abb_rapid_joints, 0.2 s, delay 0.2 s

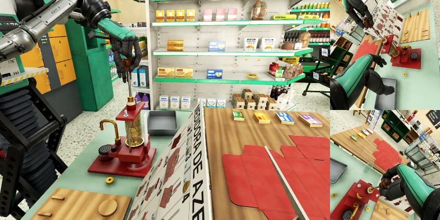R joints 57 18 -54 108 27 -104 58, 477 0 1145, 0 1 -100, 100 1 0, 19, tips 16 29 124, 23 62 125, 6 63 125, -10 41 57, -22 41 51. L joints 60 80 -73 129 79 -45 -2, 377 189 1056, 0 0 -100, -64 77 0, 73, tips 15 -3 124, 24 -91 126, 7 -91 125, -10 -40 66, -21 -39 59. Torso joints 406. Camera 691 -558 1255, -16 90 -41, 99 17 -1
T_ROB_R: MoveAbsJ [56.7,17.5,-53.8,108.1,26.7,-103.6,58.2], vmax, fine, tool0;
T_ROB_R: g_MoveTo 18.9;
T_ROB_R: Set_thumb [15.5,29.0,123.7];
T_ROB_R: Set_index [23.2,62.5,125.0];
T_ROB_R: Set_middle [6.1,63.2,125.2];
T_ROB_R: Set_ring [-10.1,41.3,56.5];
T_ROB_R: Set_little [-21.6,41.1,51.5];
T_ROB_L: MoveAbsJ [59.7,79.9,-73.1,128.6,78.5,-45.5,-1.9], vmax, fine, tool0;
T_ROB_L: g_MoveTo 73.1;
T_ROB_L: Set_thumb [15.4,-2.8,124.4];
T_ROB_L: Set_index [24.0,-91.1,125.6];
T_ROB_L: Set_middle [6.8,-90.8,125.3];
T_ROB_L: Set_ring [-9.8,-40.2,66.0];
T_ROB_L: Set_little [-21.5,-39.0,59.5];
Set_torso [406.1];

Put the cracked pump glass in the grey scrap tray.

T_ROB_R: MoveAbsJ [59.1,16.3,-52.1,107.8,28.4,-106.5,57.3], vmax, fine, tool0;
T_ROB_R: g_MoveTo 4.0;
T_ROB_R: Set_thumb [16.0,39.3,120.8];
T_ROB_R: Set_index [22.3,56.8,123.9];
T_ROB_R: Set_middle [5.5,57.3,123.2];
T_ROB_R: Set_ring [-10.1,43.3,55.5];
T_ROB_R: Set_little [-21.2,41.2,50.9];
T_ROB_L: g_MoveTo 73.4;
T_ROB_L: Set_thumb [15.4,-2.7,124.4];
T_ROB_L: Set_index [23.6,-91.4,125.5];
T_ROB_L: Set_middle [6.8,-90.9,125.3];
T_ROB_L: Set_little [-20.9,-39.2,58.9];
